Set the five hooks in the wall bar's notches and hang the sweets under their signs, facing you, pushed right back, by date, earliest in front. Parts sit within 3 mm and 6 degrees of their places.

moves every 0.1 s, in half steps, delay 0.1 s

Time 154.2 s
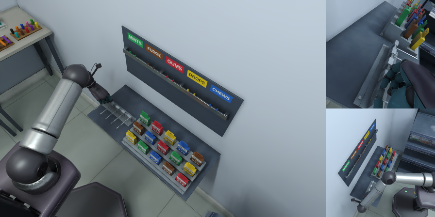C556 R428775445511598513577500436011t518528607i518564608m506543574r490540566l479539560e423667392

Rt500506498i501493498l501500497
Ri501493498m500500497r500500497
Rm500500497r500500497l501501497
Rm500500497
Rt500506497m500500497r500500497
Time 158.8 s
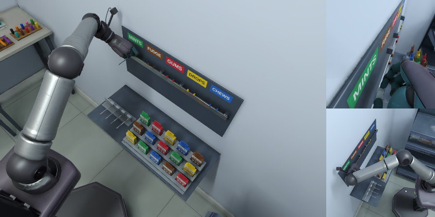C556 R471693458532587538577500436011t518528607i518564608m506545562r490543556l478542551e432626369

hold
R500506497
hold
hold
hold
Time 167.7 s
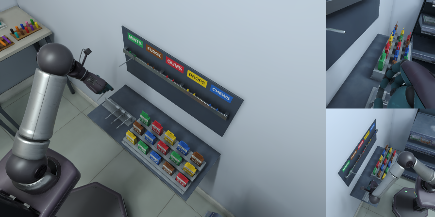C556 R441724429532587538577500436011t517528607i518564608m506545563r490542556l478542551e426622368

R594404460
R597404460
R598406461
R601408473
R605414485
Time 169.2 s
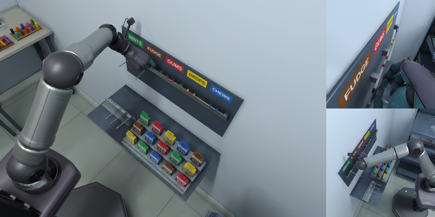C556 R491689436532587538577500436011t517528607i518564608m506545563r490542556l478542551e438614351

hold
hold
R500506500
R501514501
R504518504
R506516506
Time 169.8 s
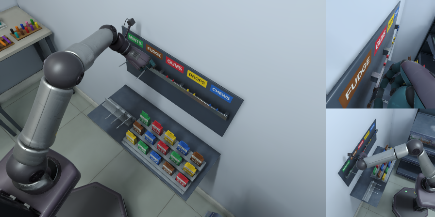C556 R491690436532587538577499436011t517528607i518564608m506545563r490542556l478542551e438614352

R508510509
R510506510
R511504509
R510508507
R506514503
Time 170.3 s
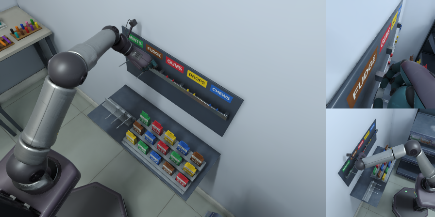C556 R493692439533587538577499436011t517528607i518564608m506545563r490542556l478542551e439617354

R501518501
hold
R499506499
hold
hold
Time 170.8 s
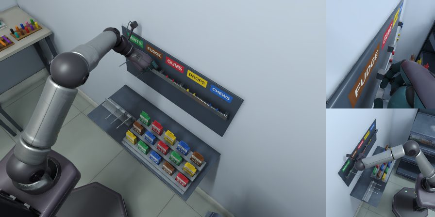C556 R494695439533587538577500436011t517528607i518564608m506545563r490542556l478542551e440618355

Rt500504498i500494498r500501500
Rt500501499i500498499
Rt500499500i500501500r500499500
Rt499496501i500503500r500499500
Rt499495502i500504500
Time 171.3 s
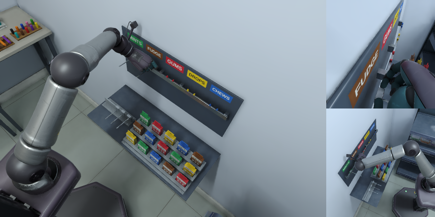C556 R494695439532587538577500436011t517528607i518564608m506545563r490542556l478542551e440618355

Rt499496501
Rt499497500
Rt499497500
Rt499497500
hold
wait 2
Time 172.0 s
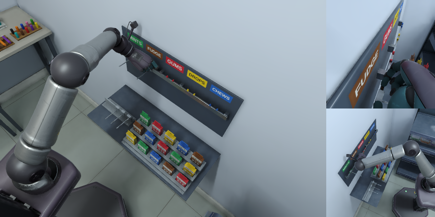C556 R494695439532587538577500436018t517523607i518568608m506545563r490542556l478542551e440618355

R497486494t499497500i499503499m500499505r500500503l500498503
R492472488m500498507r500499503l500499503
R477466470t500500499m500499508r500499507l501498506
R460470450t501502500i500501500m500500506l500499502
R439484425i500499500m500500505l501498504
R424494406r500500502
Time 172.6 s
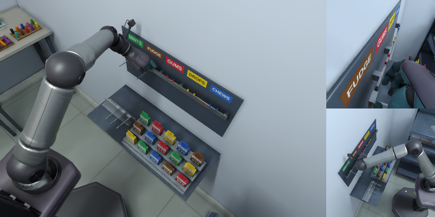C556 R491691436532586538577500436020t516522606i517571608m506544571r490540562l478540556e438614351

R412508399t500501500r500500502
R406520402r500500502l500500502
R401544420497500503500
R401566445496500504500
R407588478494500506500
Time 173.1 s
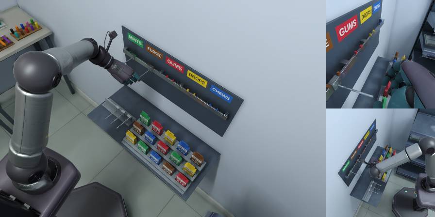C556 R473693417533586539577500436018t517524607i517570608m506543574r490541565l479539559e428603339

R416602505494500506500
R423610524494500506500
R429614532494500506500
R433616537494500506500
R436616537494500506500
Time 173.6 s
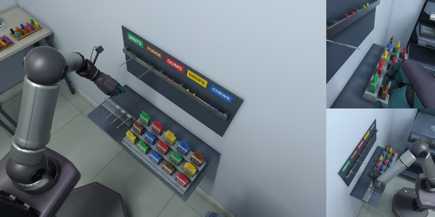C556 R455714417529589535577500436018t517524607i517570608m506543574r490541566l478539559e429610352

R444620537491500508500
R454624536490500510500
R471630533486500514500
R487632532481500518500
R502630528478498521500
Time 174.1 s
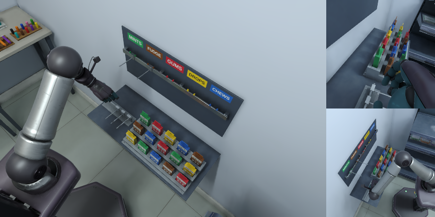C556 R444740425524593529577500436018t517524607i517570608m506543574r490541566l478539559e431628372

R512624524477498519500
R515600516481500515500
R512572510488500511500
R507538504493500507500
hold
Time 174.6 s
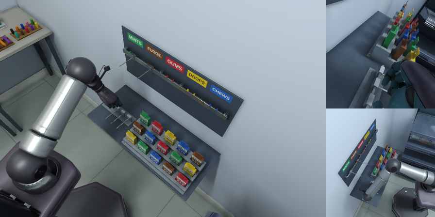C556 R445764430513598514577499436018t517524607i517570608m506543574r490541566l478539559e435649382

hold
hold
hold
R501512499
R501524499
R501536499
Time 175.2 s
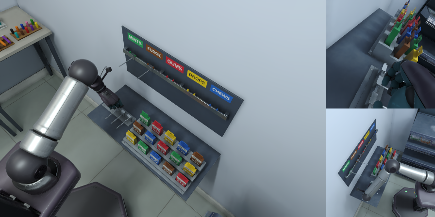C556 R445766430511599513577500436018t517524607i517570608m506543574r490541566l478539559e436651383

R501538499
R500536497
R500528497
R500518497
hold
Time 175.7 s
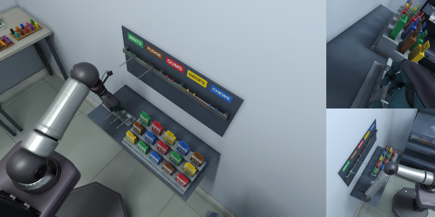C556 R445774430511599513577500436018t517524607i517570608m506543574r490541566l478539559e435657385

hold
Rt501505500i501495500
hold
hold
Ri500495500
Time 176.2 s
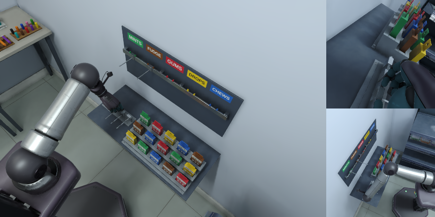C556 R445775430511599513577500436013t517527606i518566608m506543574r490541566l478539559e435658385

hold
Rt500499500i499500500
R501500499t500500499i501498499
Rt500503498i501496498m500500497r500500497l501501498
Rt500502499i501497499
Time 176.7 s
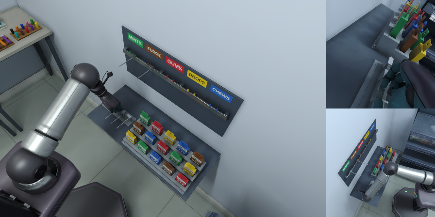C556 R445775430511599513577500436011t517528606i518564608m506543574r490541566l478539559e435658385

Rt500504499i500495499m500500497l501500497
Rt500504498i500494498m500500497r500500497l500500498
Rt500505498i501493497m500500497l500500498
Rt500506498i501492497m500500497r500500497l500500498
hold
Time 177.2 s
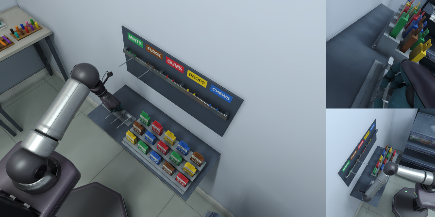C556 R445775430511599513577500436010t517528607i518564608m506543569r490541561l479539556e435658385

Rm500500497r500500497l501501498
R500494497
R500480497m500500497r500501497l500501498
R500464497
R500448497
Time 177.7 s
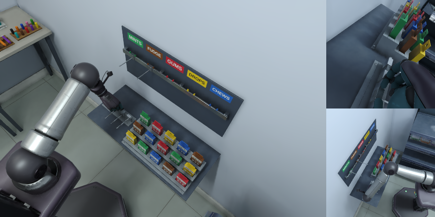C556 R445774430511599513577500436010t517528607i518564608m506544565r491541558l479541553e435657385

R497434494506500497500t500506497m500501498r499501499l500501499
R495418489513500490500
R488400481520500483500
R484382477525500479500
R487372471527500477500
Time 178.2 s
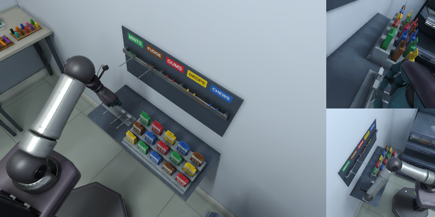C556 R444758429517596520577500436011t517528607i518564608m506544563r490542556l478542552e434645381

R497368467529500475500
R515370461526500478500
R538378456520500483500
R563388451
R583402448506500494500
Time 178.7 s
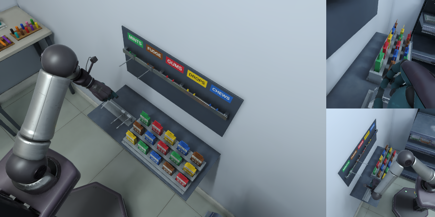C556 R447731423531588537577500436011t517528607i518564608m506544563r490542556l478542552e429622368

R595412446
R600420446
R605422444
R606422446
R606422446
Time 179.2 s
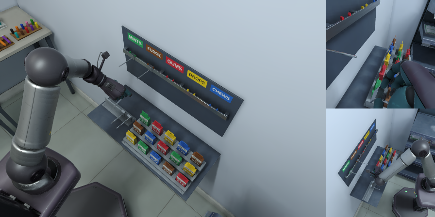C556 R467713412532587539577500436011t517528607i518564608m506544563r490542556l478542552e430608348

R606422446
R607424450
R611426460
R614432483
R617440510
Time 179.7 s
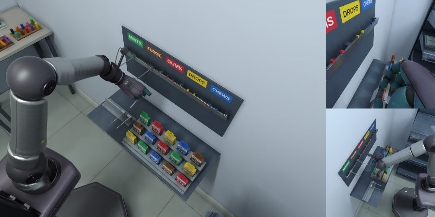C556 R489697403532587539577500436011t517528607i518564608m506544563r490542556l478542552e429601333

R612452539e555528514
R605466563e566542534
R583478570
R561488558
R534492539
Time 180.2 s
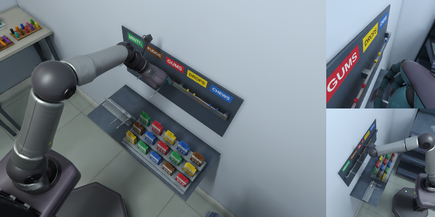C556 R511690413531587538577500436011t517528607i518564608m506544563r490542556l478542552e439606335

R517494517
R506496506
hold
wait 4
R497498500
hold
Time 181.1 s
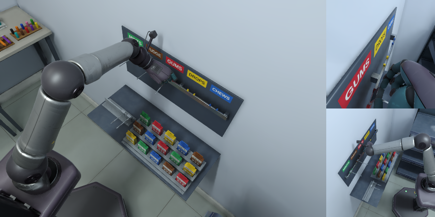C556 R514689417532587539577500436011t517528607i518564608m506544563r490542556l478542552e442610339

hold
hold
hold
R501506499
R501514501
R503518503
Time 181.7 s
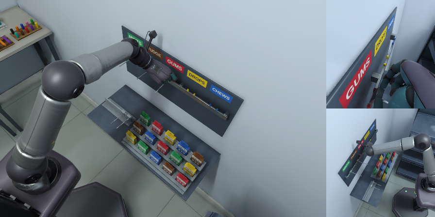C556 R514689417532587539577500436011t517528607i518564608m506544563r490542556l478542552e442610339

R504516504
R507508507
R510504510
R510506510
R508510509
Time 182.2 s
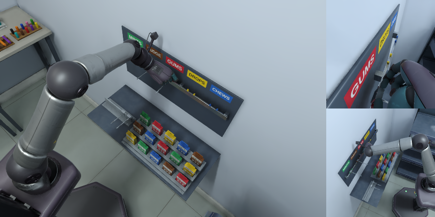C556 R516692419532587539577500436011t517528607i518564608m506544563r490542556l478542552e444612341

R504514504
R501516501
hold
R499506499
hold
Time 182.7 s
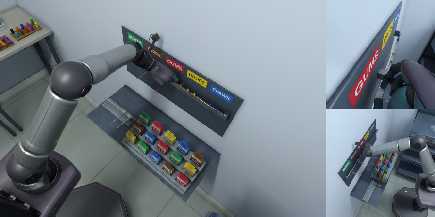C556 R517695420532587539577500436011t517528607i518564608m506544563r490542556l478542552e445614343

hold
Rt500503498i500496498
Rt500500501i500499500
Rt500498500i500502500
Rt499495501i499504500
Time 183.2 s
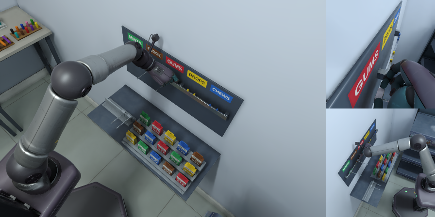C556 R517695420532587539577500436011t517528607i517564609m506544563r490542556l478542552e445614343

hold
Rt499496500
hold
Ri500501500
Rt500498500
hold
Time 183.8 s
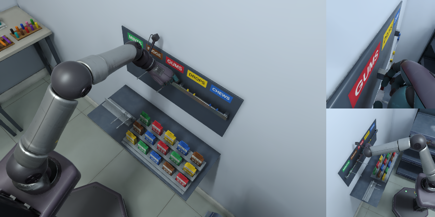C556 R517695420532587539577500436018t517523607i517568608m506544563r490542556l478542552e445614343

Ri500501500
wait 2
R497486494t499499500i499503500m500499505r500499504l500499501
R492472488m500498507l501498505
R477466470t500501499i500502499m500499509r500499507
R459472451i500500499m500500506l500499503
R439482425m500501504r500499504l500500502
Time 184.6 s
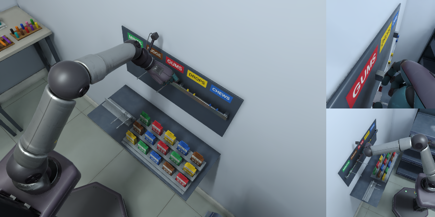C556 R515692419532587539577500436020t516522607i517571608m506543569r490541561l479540555e444612341

R424494409t500501500i500499500m500501503r500500502l500500502
R410506403r500500502
R402518406m500500501l500500502
R394536427499502501500r500500501
R391554452497502503500
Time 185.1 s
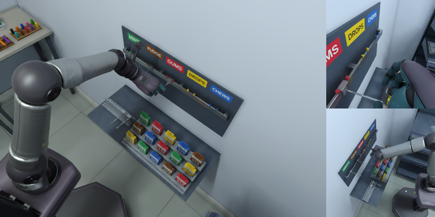C556 R500691402532586539577500436018t517523606i517570607m506544574r490540565l478539558e431601329

R393572489496500504500
R401584518494500506500l501500501
R407592539494500506500
R413594550494500506500
R414594555494500506500
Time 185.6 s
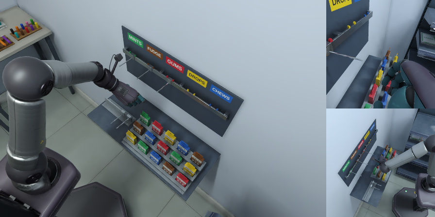C556 R478706399530588536577500436018t517524606i517570607m506544574r490540566l479539560e429601334

R414594557
R415596556496500504500
R418598556496500504500
R428604552493500507500
R439612550490500510500
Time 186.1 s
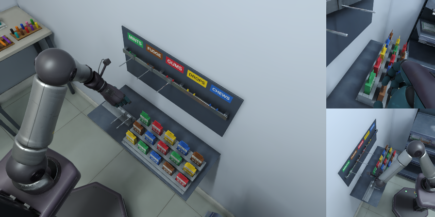C556 R461726411528590533577500436018t517524606i517570607m506544574r490540566l479539560e434614354

R459620544486500514500
R478626541481500518500
R498628532478500518500
R511622526478498518500
R514598517483498517500
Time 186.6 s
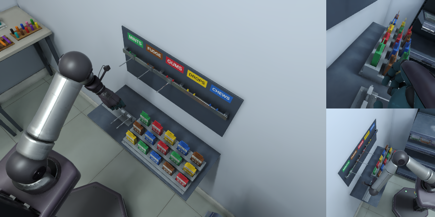C556 R452751421519596522576500436018t517524606i517570607m506544574r490540566l479539560e437634373

R511570512487500512500
R507538504493500507500
hold
hold
hold
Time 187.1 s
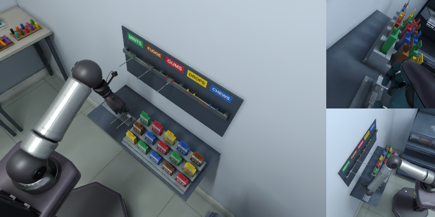C556 R454766423511598513577500436018t517524606i517570607m506544574r490540566l479539560e441648379

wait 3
R501498499
hold
hold
R501512499
R501524499
R501536499
R501538499
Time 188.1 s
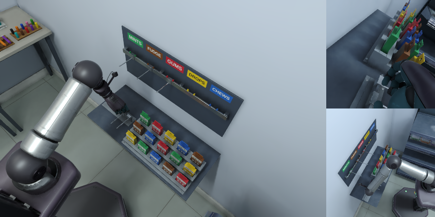C556 R454768423511598513577500436018t517524606i517570607m506544574r490540566l479539560e441649379

R500536497
R500528497
R500518497
hold
hold
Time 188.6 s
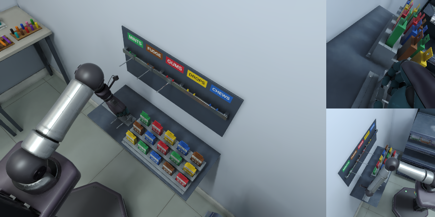C556 R454775423511598513577500436018t517524606i517570607m506544574r490540566l479539560e441654381

Rt501505500i501495500
hold
hold
Ri500495500
Rt500501500
